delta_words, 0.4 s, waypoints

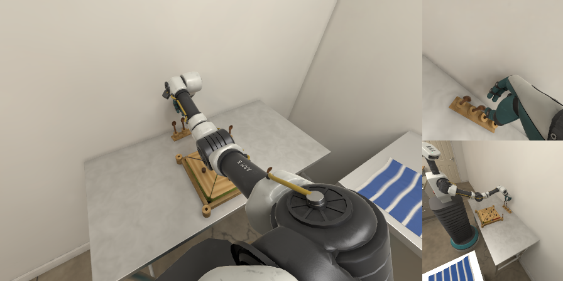R -148 518 690, 0 100 0, -58 0 82, 20, tips 15 29 124, 24 64 126, 6 64 125, -10 40 66, -21 39 59. Base. Head -40 46. Camera 1530, 0 72 69, 100 0 0

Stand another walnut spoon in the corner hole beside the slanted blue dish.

R right 1 down 22 near 1 open 1t500499501m500500500r500500500l500501499 B500500500
